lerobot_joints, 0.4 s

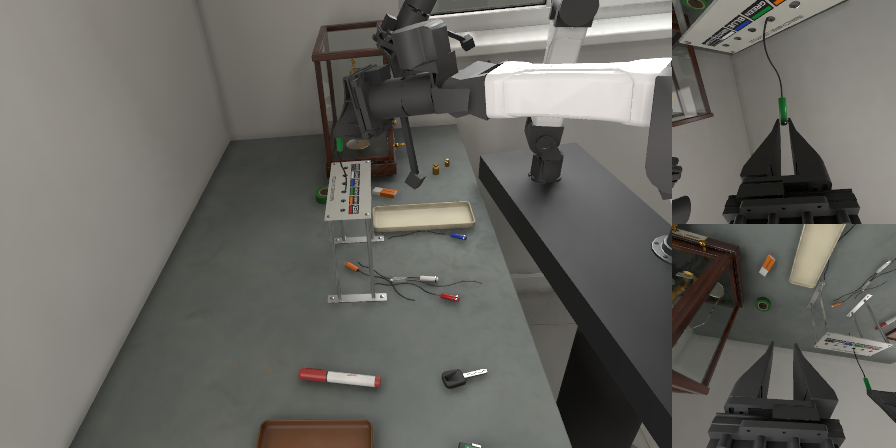R joints -15 -4 85 70 83 -13, 365 -372 1086, 49 -1 -87, 1 100 0, 27. L joints 46 33 65 6 97 0, 515 -149 1102, 75 -61 -25, 64 77 3, 12. Camera 554 593 1445, -1 -81 -58, -99 9 -11
{"right_j1.pos": -15.3, "right_j2.pos": -3.9, "right_j3.pos": 85.0, "right_j4.pos": 70.4, "right_j5.pos": 82.9, "right_j6.pos": -13.1, "right_grip.pos": 36, "left_j1.pos": 46.5, "left_j2.pos": 32.8, "left_j3.pos": 65.5, "left_j4.pos": 6.2, "left_j5.pos": 97.0, "left_j6.pos": -0.3, "left_grip.pos": 16}

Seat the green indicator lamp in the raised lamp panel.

{"right_j1.pos": -15.3, "right_j2.pos": -3.9, "right_j3.pos": 85.0, "right_j4.pos": 70.4, "right_j5.pos": 82.9, "right_j6.pos": -13.1, "right_grip.pos": 36, "left_j1.pos": 46.5, "left_j2.pos": 33.9, "left_j3.pos": 76.2, "left_j4.pos": -3.3, "left_j5.pos": 99.0, "left_j6.pos": 2.6, "left_grip.pos": 13}
